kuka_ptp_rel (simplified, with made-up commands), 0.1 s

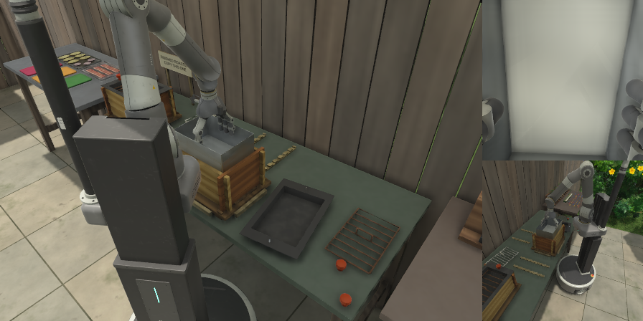R joints -38 14 -56 135 7 45 -9, 410 -87 261, 0 0 -100, 83 -56 0, 127, tips 0 -75 177, 30 74 179, 0 75 180, -30 75 179. Torso joints 827. Base. Camera -753 -395 1016, 79 14 -59, 14 -99 -4

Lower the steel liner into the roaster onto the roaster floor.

PTP_REL {A1 0.50, A2 0.46, A3 0.48, A4 0.06, A5 0.76, A6 -0.37, A7 -0.46}
GRIP(152.3)
